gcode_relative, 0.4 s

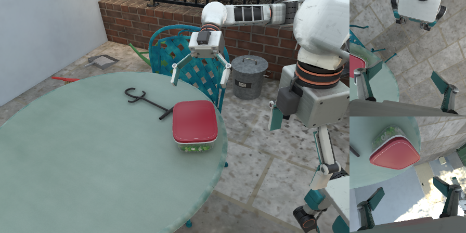R 592 -364 885, 46 77 -44, -82 56 14, 144. L 495 -10 930, 0 0 -100, 0 100 0, 144. Camera 765 303 1360, -11 -75 -65, -97 21 -9

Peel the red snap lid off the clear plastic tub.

T1 G91 G1 X13.5 Y16.5 Z-30.9 A-15.6 B3.8 C13.1 S144.0
